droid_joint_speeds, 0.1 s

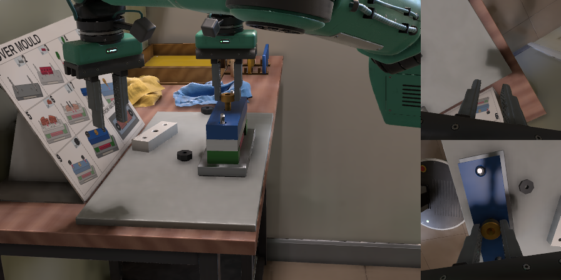R joints 109 -6 -97 96 -73 79 -7, 406 178 990, 0 1 -100, 96 28 0, 27. L joints -25 108 29 111 106 -86 3, 479 467 1025, 0 0 -100, 44 90 0, 30. Torso joints 579. Base. Camera -40 1187 1298, 41 -85 -34, -91 -42 -3

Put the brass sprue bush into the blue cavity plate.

[-0.02, -0.01, -0.01, -0.03, -0.01, -0.01, -0.02, 1.00, 0.00, 0.00, 0.00, 0.00, 0.00, 0.00, 0.00, 0.73, -0.001, 0.000, 0.000, 0.00]
